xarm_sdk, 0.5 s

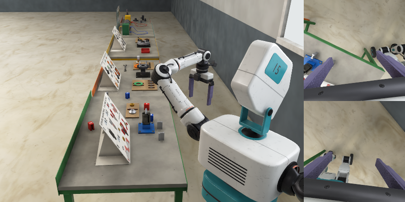R 395 -194 296, 0 0 -100, 0 -100 0, 128. L 327 501 320, 0 0 -100, 0 -100 0, 128. Base. Camera -773 -477 989, 55 72 -43, 79 -61 0
right.set_servo_cartesian([395.3, -193.7, 295.7, 180.0, 0.0, 0.0])
right.set_gripper_position(850)
left.set_servo_cartesian([327.3, 501.0, 320.4, 179.9, -0.1, 0.1])
left.set_gripper_position(850)
base.move(0.0, 0.0, 0.0)

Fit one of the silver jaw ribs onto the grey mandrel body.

right.set_servo_cartesian([395.6, -193.4, 295.6, 179.9, 0.0, 0.0])
left.set_servo_cartesian([327.7, 501.4, 320.1, 179.9, 0.0, 0.1])
base.move(121.9, 11.1, 10.0)
